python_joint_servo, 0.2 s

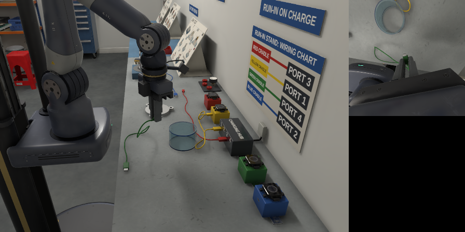R joints 29 12 108 1 60 -58, 339 -154 1006, -1 1 -100, 47 -88 -1, 12. Torso joints 508. Base. Camera 305 -851 1379, 11 87 -47, 99 -13 0
arm.servo_j([0.511, 0.210, 1.893, 0.009, 1.049, -1.010])
arm.gripper.move(0.012)
torso.move(0.508)
base.move(0.000, 0.000, 0.000)

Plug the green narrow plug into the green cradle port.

arm.servo_j([0.576, 0.350, 1.768, 0.000, 1.031, -0.966])
arm.gripper.move(0.000)
